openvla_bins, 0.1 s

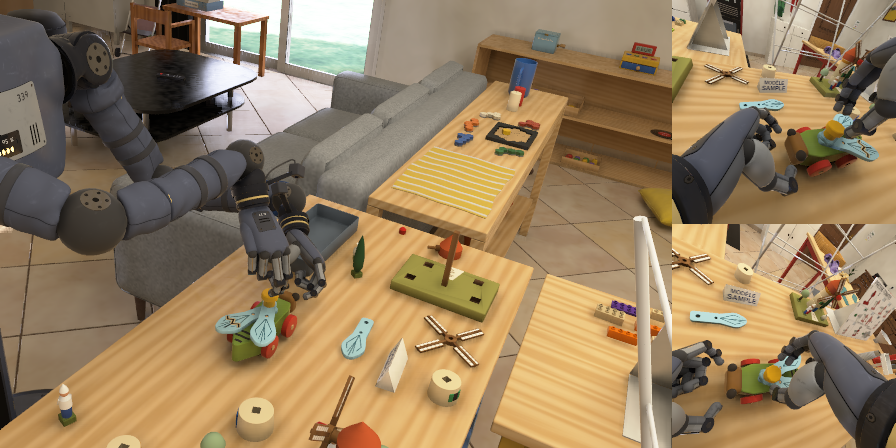R -120 102 1150, -12 86 49, 52 47 -71, 40, tips 15 19 124, 24 75 126, 6 75 126, -10 40 66, -22 39 60. L -92 136 1249, -42 84 -35, -89 -30 34, 37, tips 15 -11 113, 15 -82 113, 6 -44 74, -10 -40 66, -21 -39 59. Camera 781, 11 -87 -49

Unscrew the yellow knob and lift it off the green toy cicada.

128 129 128 128 128 128 108 128 128 128 128 128 128 128 128 128 128 128 128 128 128 128 127 129 127 128 128 128 97 128 128 128 128 128 128 128 128 128 128 128 128 128 128 128
